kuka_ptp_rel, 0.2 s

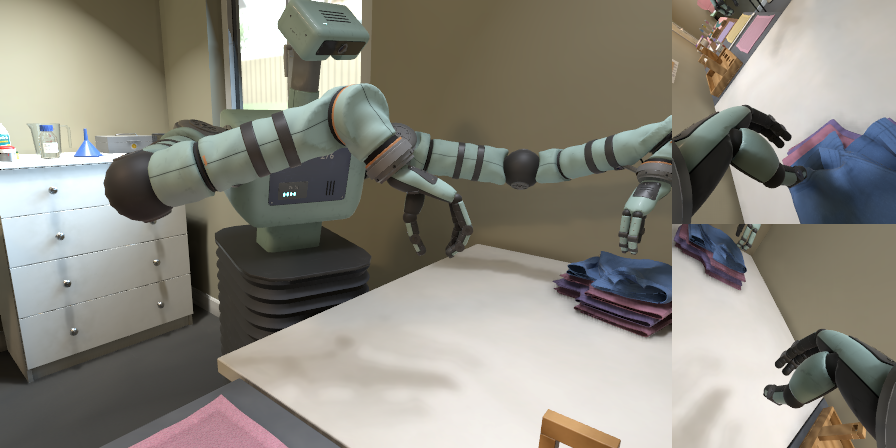R joints 88 46 -49 99 96 -82 43, 576 -12 202, 6 7 -100, 64 77 9, 24, tips 13 21 104, 18 58 105, 3 58 105. L joints 63 68 -15 58 138 -130 -26, 566 466 146, -5 17 -98, -26 95 17, 37, tips 12 -15 104, 18 -64 106, 3 -64 105. Torso joints 149. Base. Camera 1008 -382 366, -86 44 -23, 45 89 1

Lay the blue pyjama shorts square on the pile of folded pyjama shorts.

R: PTP_REL {A1 0.18, A2 -0.12, A3 -0.11, A4 0.08, A5 -0.08, A6 -0.13, A7 0.29}
R: GRIP(24.5)
L: PTP_REL {A1 -1.31, A2 0.60, A3 0.83, A4 1.29, A5 -0.92, A6 2.14, A7 1.14}
L: GRIP(42.7)
L: SET_thumb({thumb_x 0.0, thumb_y 3.8, thumb_z 0.0})
L: SET_index({index_x -0.2, index_y -3.8, index_z -0.3})
L: SET_middle({middle_x 0.0, middle_y -3.5, middle_z 0.1})
